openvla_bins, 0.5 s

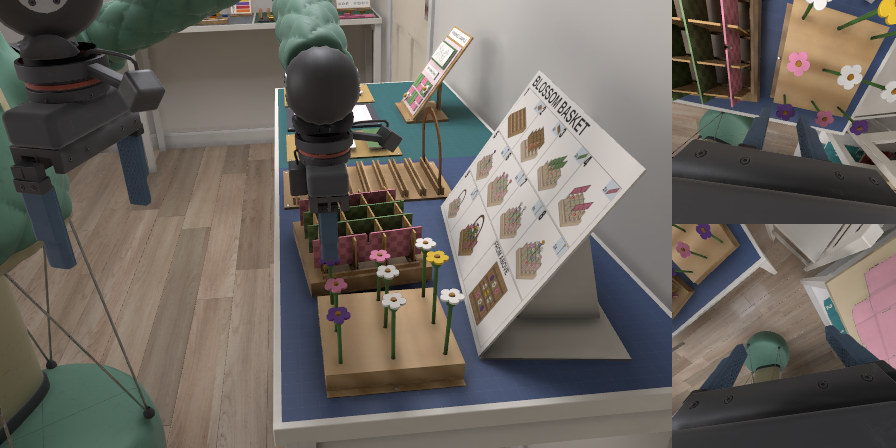R -217 -3 534, 3 87 49, -26 48 -84, 110. L -10 24 757, 3 87 48, 9 48 -87, 38. Camera 516, -3 -87 -48

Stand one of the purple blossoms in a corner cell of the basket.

128 128 128 128 128 128 255 130 142 136 128 128 128 88
